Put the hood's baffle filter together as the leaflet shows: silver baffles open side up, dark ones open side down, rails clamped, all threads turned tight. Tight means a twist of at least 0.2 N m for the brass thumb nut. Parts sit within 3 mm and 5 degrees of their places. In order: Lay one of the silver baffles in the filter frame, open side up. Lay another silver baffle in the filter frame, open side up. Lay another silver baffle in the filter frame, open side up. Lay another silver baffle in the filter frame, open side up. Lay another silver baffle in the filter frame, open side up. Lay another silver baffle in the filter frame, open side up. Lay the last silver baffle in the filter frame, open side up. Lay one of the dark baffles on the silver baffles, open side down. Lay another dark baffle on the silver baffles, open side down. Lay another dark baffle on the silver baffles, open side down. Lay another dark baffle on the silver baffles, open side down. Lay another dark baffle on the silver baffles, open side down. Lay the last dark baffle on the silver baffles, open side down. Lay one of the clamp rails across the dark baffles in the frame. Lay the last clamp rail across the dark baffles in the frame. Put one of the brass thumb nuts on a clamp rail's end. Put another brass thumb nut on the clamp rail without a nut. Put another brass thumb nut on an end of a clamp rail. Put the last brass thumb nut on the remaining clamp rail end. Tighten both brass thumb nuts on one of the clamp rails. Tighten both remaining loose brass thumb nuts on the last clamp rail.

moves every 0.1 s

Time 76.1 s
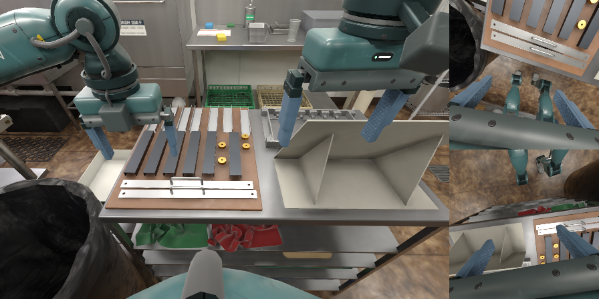C542 R535543304500600500400500492110e607500286 L461564320500600500600500508110e394529291 E496543

hold
E490501
E465504
E435508
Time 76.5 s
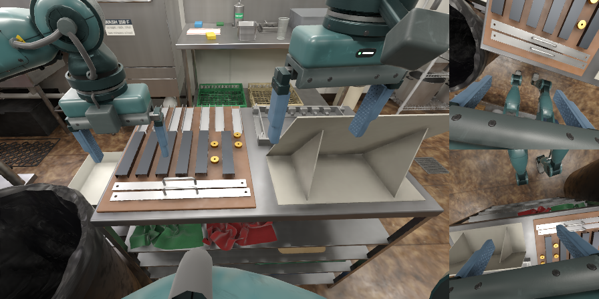C543 R530543307500600500401500484110e602500294 L454564317500600500599500516110e389528283 E491543

E414510
E414510
E435508
hold
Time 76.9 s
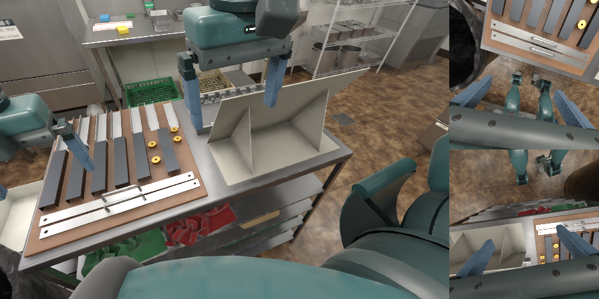C545 R503542313500600500412500452110e575499325 L428563297500600500588500548110e378528244 E472546

hold
hold
hold
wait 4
B500498500
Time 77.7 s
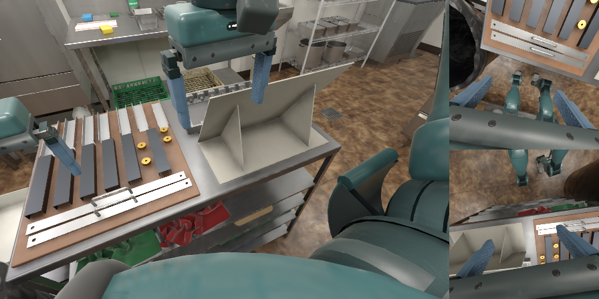C545 R500542313500600500414500450110e572499327 L426563295500600500586500550110e378528240 E470546

B499495500
B499493499
B499491499
B498488499
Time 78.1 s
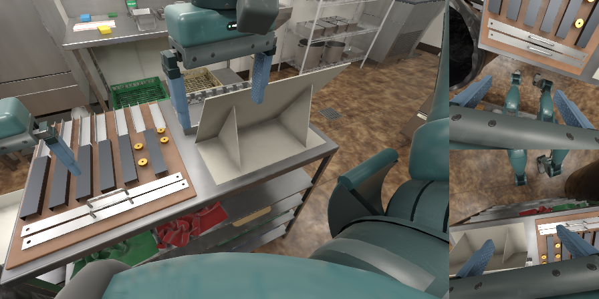C545 R500542313500600500414500450110e572499328 L426563295500600500586500550110e378528240 E470546

B498486499
B498484499
B497483498
B497480498
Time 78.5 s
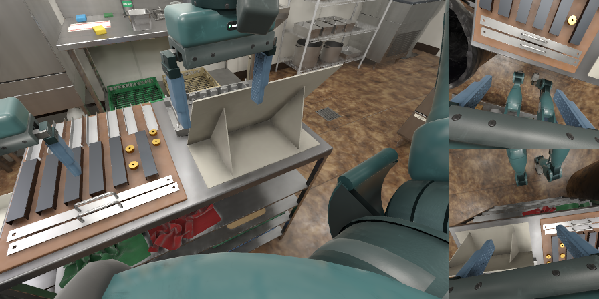C545 R500542313500600500414500450110e572499327 L426563295500600500586500550110e378528240 E470546

B497478498
B496476498
B496475498
B496473498
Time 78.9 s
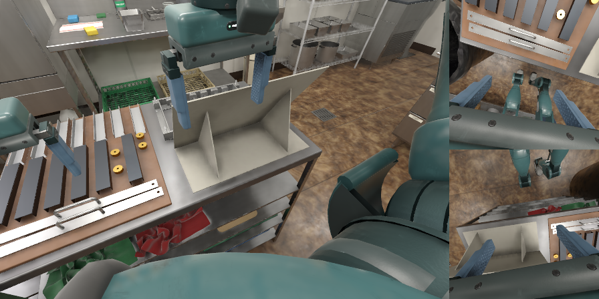C545 R500542313500600500414500450110e572499328 L426563295500600500586500550110e378528240 E470546

B496471498
B495470497
B495469497
B495467497
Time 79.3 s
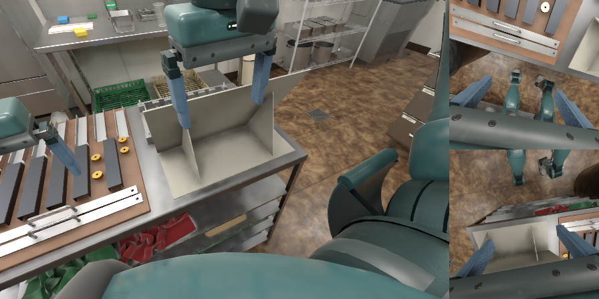C545 R500542313500600500414500450110e572499328 L426563295500600500586500550110e378528240 E470546

B495465497
B494464497
B494464497
B494463497
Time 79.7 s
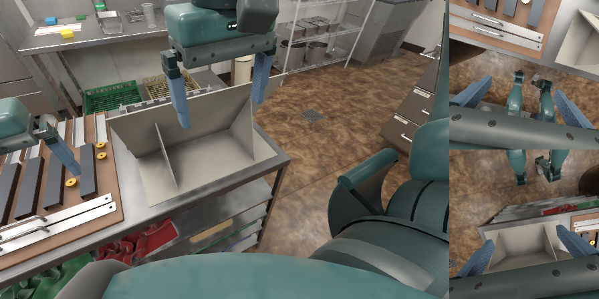C545 R500542313500600500414500450110e572499327 L426563295500600500586500550110e378528240 E470546

B494462497
B494460497
B494460497
B494460496
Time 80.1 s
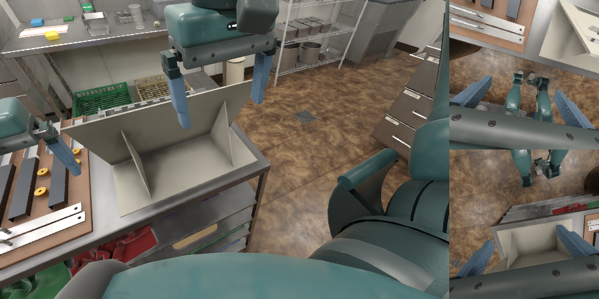C545 R500542313500600500414500450110e572499327 L426563295500600500586500550110e378528240 E470546

B494460496
B494460496
B494460497
B494460497
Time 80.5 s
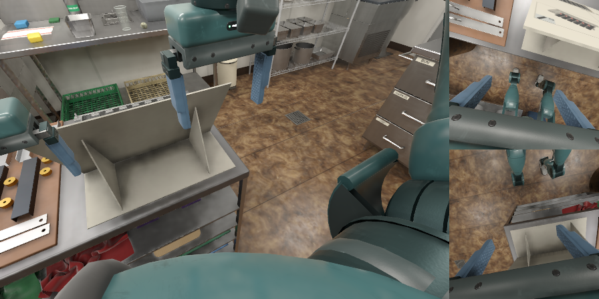C545 R500542313500600500414500450110e572499327 L426563295500600500586500550110e378528240 E470546

B494460497
B494461496
B494461496
B494461497
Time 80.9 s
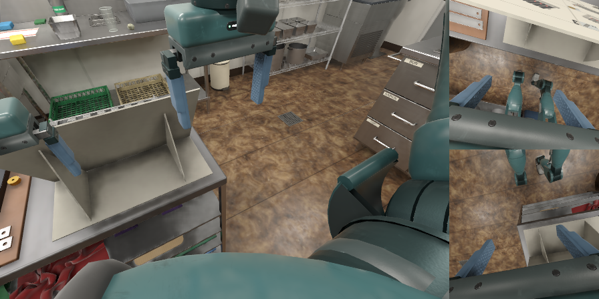C545 R500542313500600500414500450110e572499328 L426563295500600500586500550110e378528240 E470546

B494462497
B494463497
B494464497
B495466497
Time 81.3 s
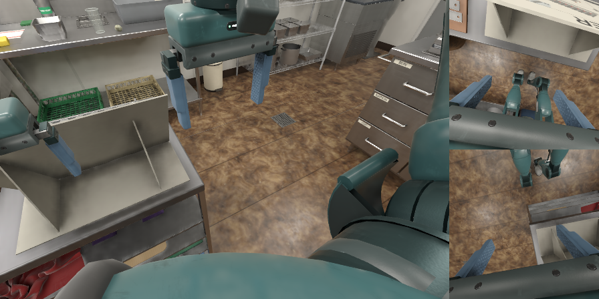C545 R500542313500600500414500450110e572499327 L426563295500600500586500550110e378528240 E470546

B495467497
B495468497
B495469498
B496471498
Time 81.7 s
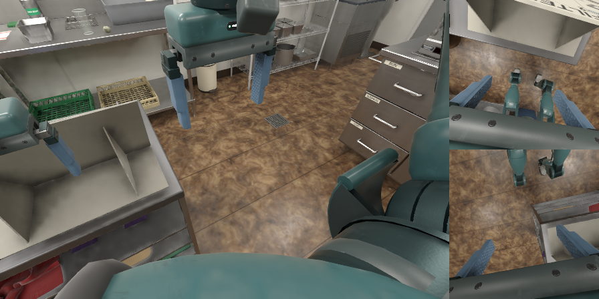C545 R500542313500600500414500450110e572499327 L426563295500600500586500550110e378528240 E470546

B496473498
B496475497
B496476498
B497478498
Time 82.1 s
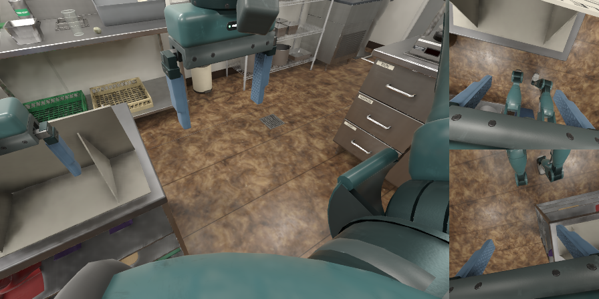C545 R500542313500600500414500450110e572499328 L426563295500600500586500550110e378528240 E470546

B497480498
B497482498
B498484499
B498486499
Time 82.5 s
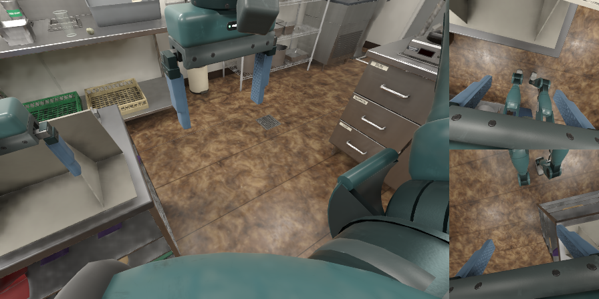C545 R500542313500600500414500450110e572499328 L426563295500600500586500550110e378528240 E470546

B498489499
B498491499
B499493500
B500495500
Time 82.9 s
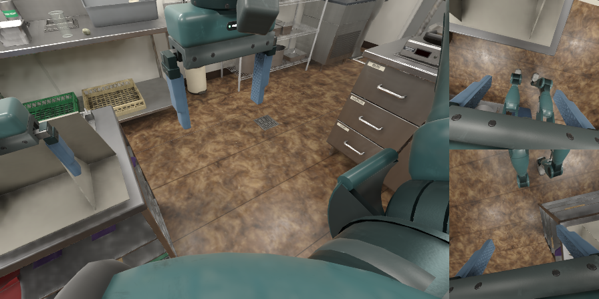C545 R500542313500600500414500450110e572499328 L426563295500600500586500550110e378528240 E470546

hold
B500499500
B499498502
B499496504
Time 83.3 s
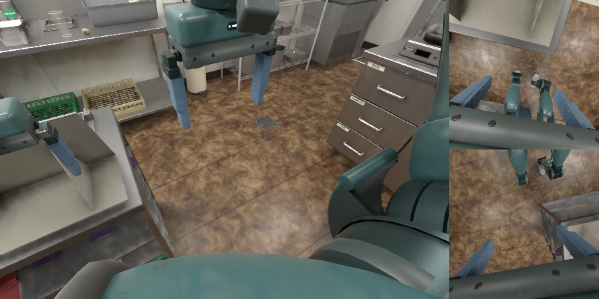C545 R500542313500600500414500450110e572499328 L426563295500600500586500550110e378528240 E470546

B500494507
B500492509
B499491511
B499489513
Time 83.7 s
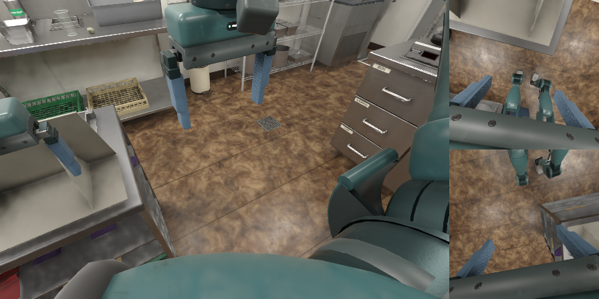C545 R500542313500600500414500450110e572499327 L426563295500600500586500550110e378528240 E470546

B499487516
B499485518
B499483520
B499481522
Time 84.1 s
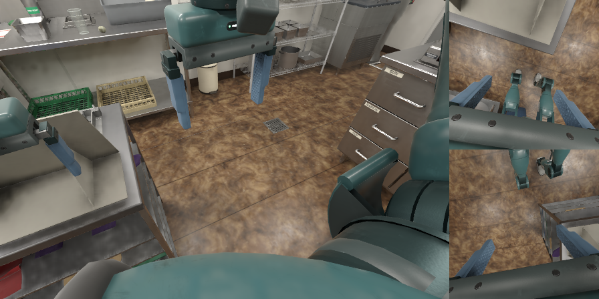C545 R500542313500600500414500450110e572499328 L426563295500600500586500550110e378528240 E470546

B499480524
B499479526
B499477528
B499475530
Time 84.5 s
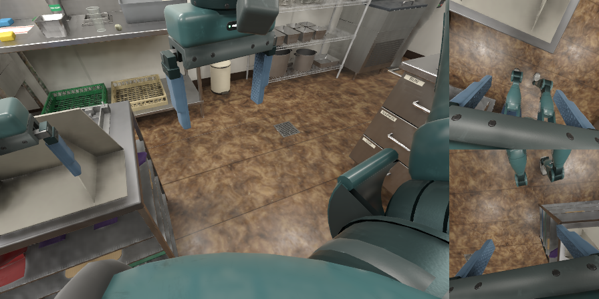C545 R500542313500600500414500450110e572499328 L426563295500600500586500550110e378528240 E470546

B499473532
B499472533
B499471535
B498469537
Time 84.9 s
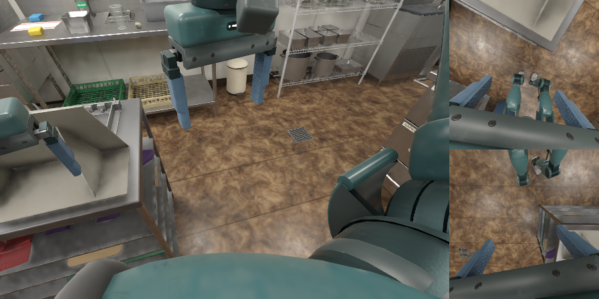C545 R500542313500600500414500450110e572499328 L426563295500600500586500550110e378528240 E470546

B498468538
B499467539
B499466541
B499465542
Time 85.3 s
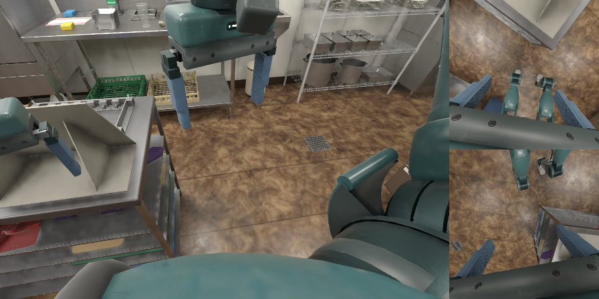C545 R500542313500600500414500450110e572499327 L426563295500600500586500550110e378528240 E470546

B499464543
B499463544
B498463545
B498462546
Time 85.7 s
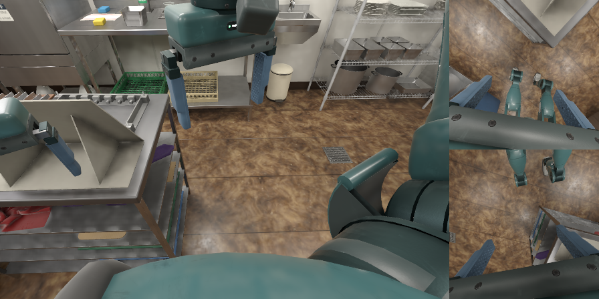C545 R500542313500600500414500450110e572499327 L426563295500600500586500550110e378528240 E470546

B499461547
B499460547
B499460547
B499459549
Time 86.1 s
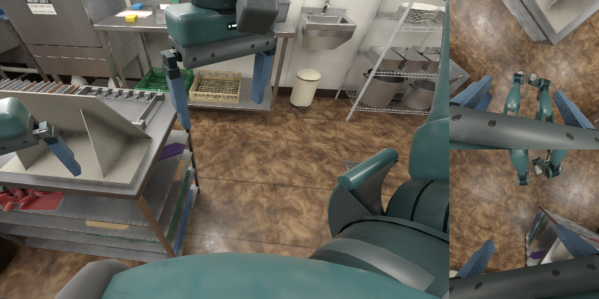C545 R500542313500600500414500450110e572499327 L426563295500600500586500550110e378528240 E470546

B499460549
B499460548
B498460548
B498459549
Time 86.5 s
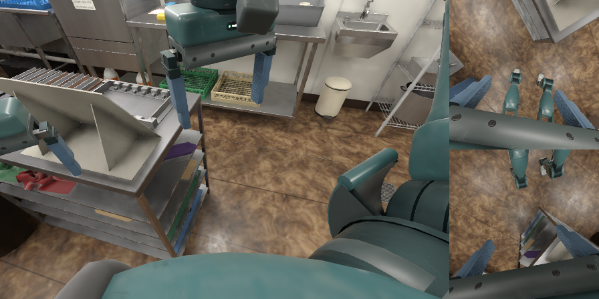C545 R500542313500600500414500450110e572499327 L426563295500600500586500550110e378528240 E470546

B499459549
B499460548
B499460548
B499460548
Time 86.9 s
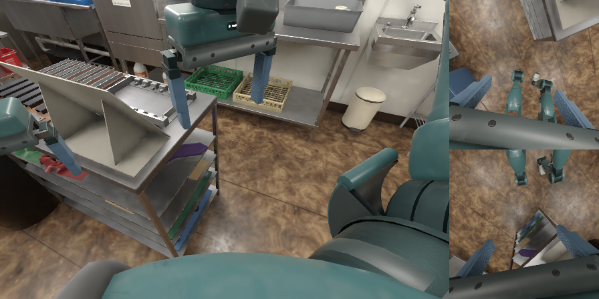C545 R500542313500600500414500450110e572499327 L426563295500600500586500550110e378528240 E470546

B499460547
B498461546
B498462546
B499463545
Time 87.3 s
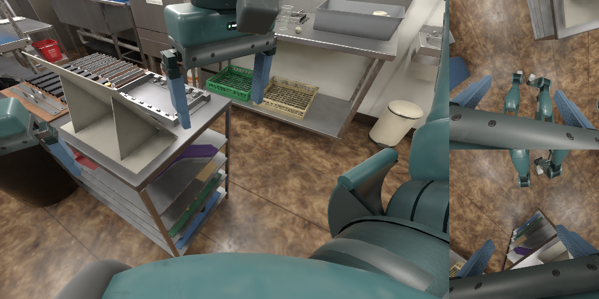C545 R500542313500600500414500450110e572499327 L426563295500600500586500550110e378528240 E470546

B499463544
B499464543
B499465542
B499467540
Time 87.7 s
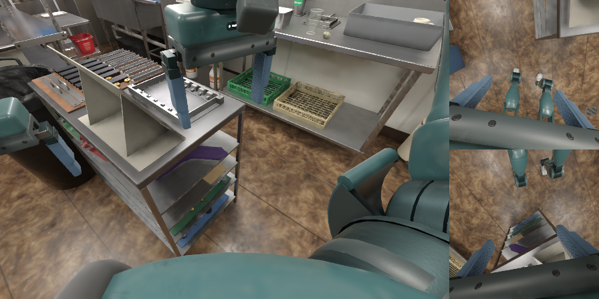C545 R500542313500600500414500450110e572499328 L426563295500600500586500550110e378528240 E470546

B498467539
B498468538
B499470536
B499471535
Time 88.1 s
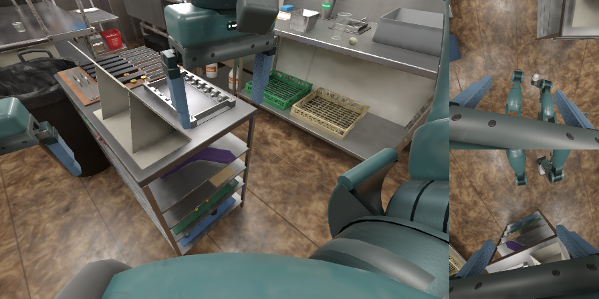C545 R500542313500600500414500450110e572499328 L426563295500600500586500550110e378528240 E470546

B499473533
B499474532
B499476529
B499477527
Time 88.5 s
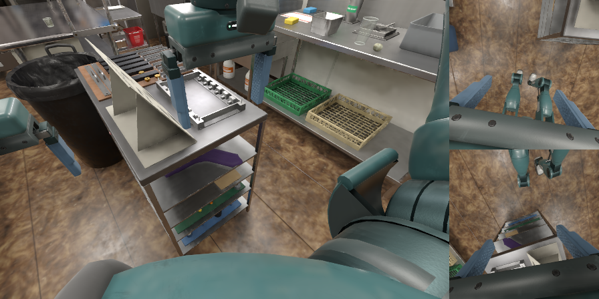C545 R500542313500600500414500450110e572499328 L426563295500600500586500550110e378528240 E470546

B499478525
B498480524
B498482522
B499484520
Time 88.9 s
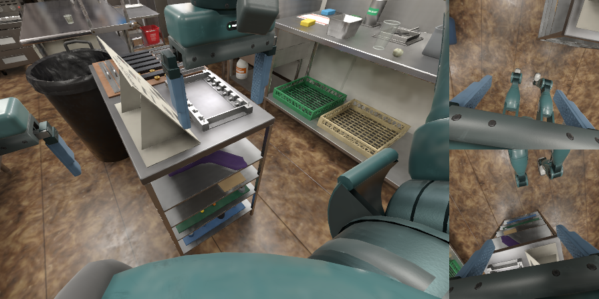C545 R500542313500600500414500450110e572499327 L426563295500600500586500550110e378528240 E470546

B500485517
B500487515
B499489513
B499491511
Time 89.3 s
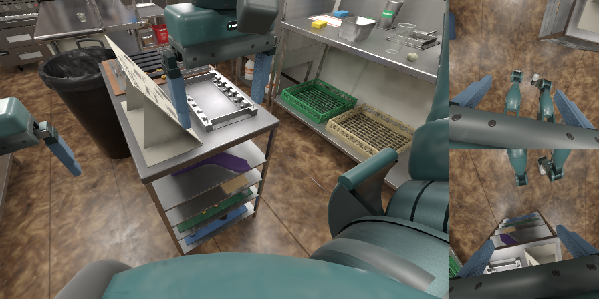C545 R500542313500600500414500450110e572499327 L426563295500600500586500550110e378528240 E470546

B499493508
B500495506
B500497504
hold
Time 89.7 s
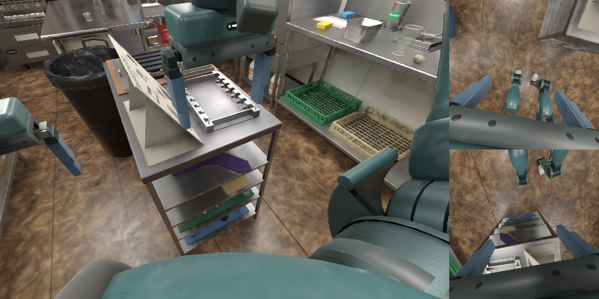C545 R500542313500600500414500450110e572499327 L426563295500600500586500550110e378528240 E470546

B500499500
B500497500
B500494500
B500491500
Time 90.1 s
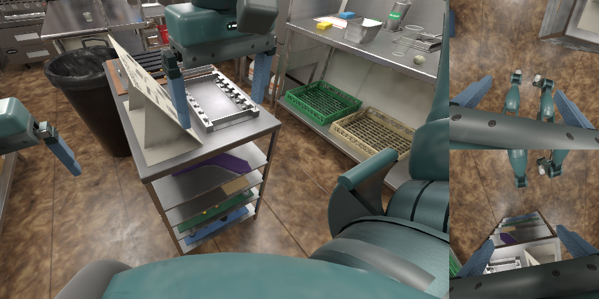C545 R500542313500600500414500450110e572499328 L426563295500600500586500550110e378528240 E470546

B500489500
B500487500
B500485500
B500482500
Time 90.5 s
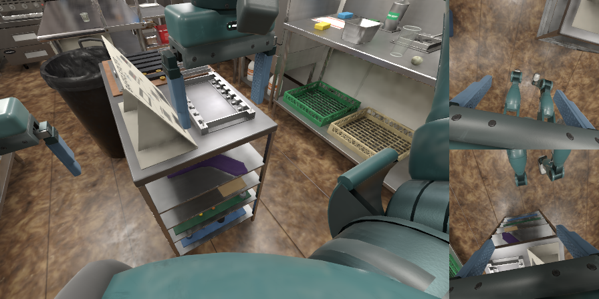C545 R500542313500600500414500450110e572499328 L426563295500600500586500550110e378528240 E470546

B500480500
B500478501
B500476501
B500474500
